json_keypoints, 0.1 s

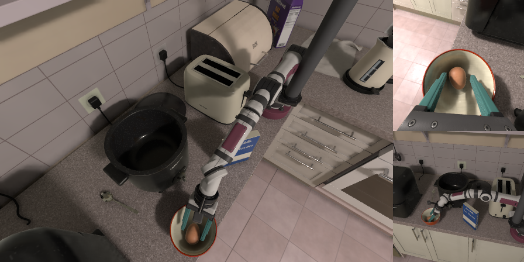R 94 695 58, -1 56 -83, 100 3 0, 58. Camera 51 740 726, 26 -49 -83, -89 -45 -1
{"arm": {"points": [95.4, 627.3, 157.6, 54.6, 693.6, 58.2, 133.0, 695.7, 58.4]}}

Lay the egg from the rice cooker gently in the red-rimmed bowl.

{"arm": {"points": [95.8, 626.6, 194.8, 50.5, 692.6, 95.2, 137.8, 694.9, 95.4]}}
